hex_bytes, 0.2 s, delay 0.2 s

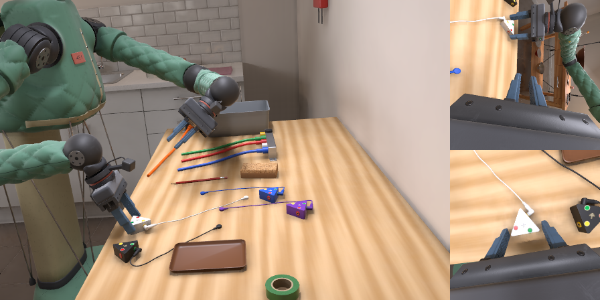R -271 499 982, 42 91 1, 2 0 -100, 67. L -172 365 1184, -72 54 -44, -66 -73 19, 19. Camera 524, -3 32 95, 100 8 0

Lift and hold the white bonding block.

8018008018057FA803DB4801800801800800800D4E
